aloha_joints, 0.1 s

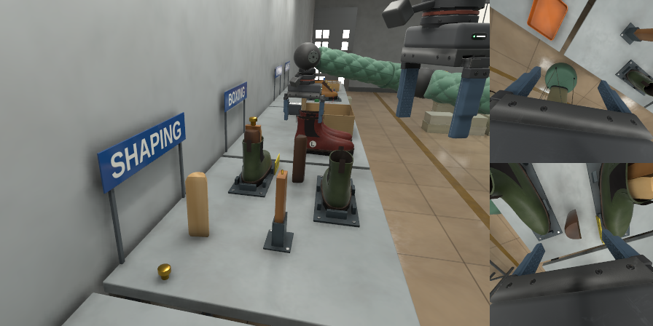R joints 104 88 -92 101 93 -101 -50, 617 -710 247, 0 1 -100, 89 -46 0, 110. L joints 113 28 -87 108 -67 97 -98, 641 -27 402, 0 0 -100, 0 -100 0, 110. Torso joints 578. Camera 950 390 502, -11 -93 -35, -99 11 0
[1.968, 0.485, -1.513, 1.877, -1.165, 1.687, -1.714, 1.00, 1.821, 1.538, -1.609, 1.764, 1.622, -1.769, -0.865, 1.00, 0.578]

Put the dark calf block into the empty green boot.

[1.968, 0.485, -1.514, 1.877, -1.165, 1.687, -1.714, 1.00, 1.845, 1.541, -1.635, 1.762, 1.619, -1.766, -0.875, 1.00, 0.578]
